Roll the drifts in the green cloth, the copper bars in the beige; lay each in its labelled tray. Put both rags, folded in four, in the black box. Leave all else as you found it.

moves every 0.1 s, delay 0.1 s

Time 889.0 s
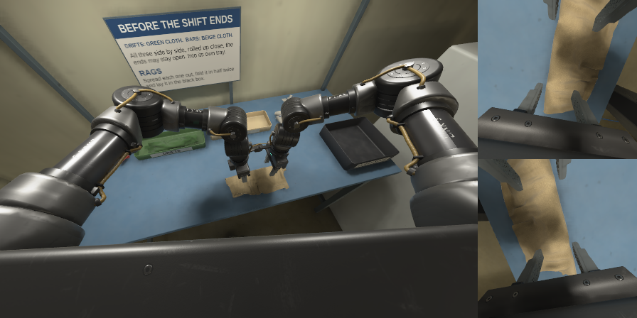C557 R533656338491600498476500597057e591555333 L504656331510599503524501403056e440567329 E497557

R497514501 L502513501499500501500
R497513501 L502513501
R498510500500500499500 L502510501
R499507501 L501507501
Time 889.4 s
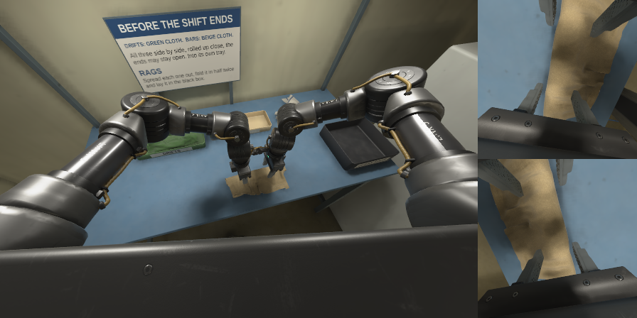C557 R532661339492600498476500597057e588559333 L505661332509600502524500403056e442571328 E497557

R499506500 L500506500500500501500
R499506500501500499500 L500506500
R499506500 L500505500
R499506500 L500505500
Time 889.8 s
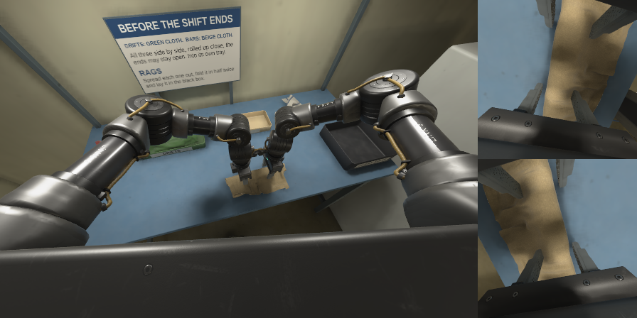C557 R531663339493600499476500597057e587561334 L505663332508600502524500403056e443572327 E497557

R499506499 L500506500500500501500
R500505499 L500506500
R500503500
hold
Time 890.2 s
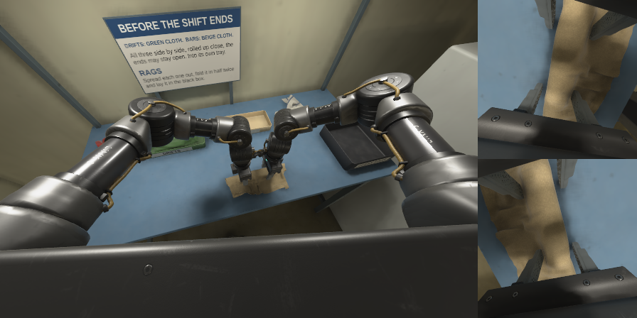C557 R531665339493600499476500597057e586562334 L505665332507600502524500403056e444573327 E497557

R500501500
R500501500500500499493e497497501 L500500500500500500493
Re497497501
R500500500500500500500
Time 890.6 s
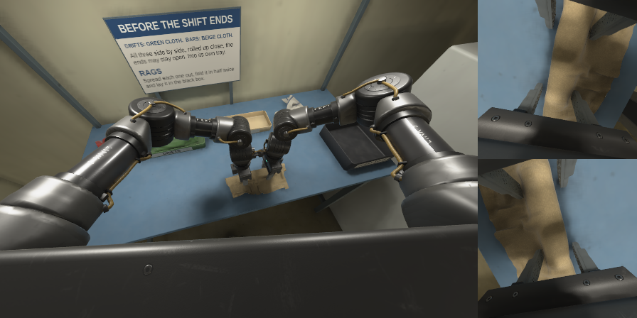C557 R531666339494600499476500597056e585562334 L505666332507600502524500403050e444573327 E497557

L500501499
hold
hold
R500500500500500500493 L500500500500500500493
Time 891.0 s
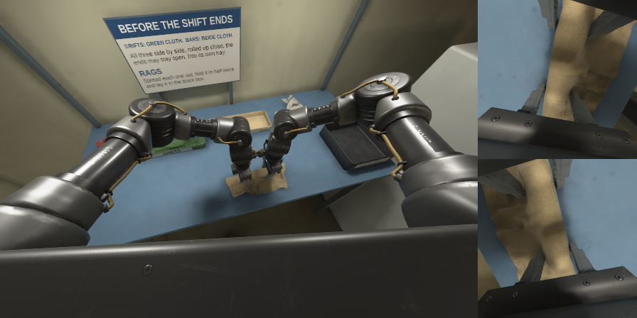C557 R531666339493600498476500597050e586562334 L505666332507600502524500403049e444573327 E497557

hold
R500500500500500500490 L500500500500500500490
R500500500500500500490 L500500500500500500490
R500500500500500500490
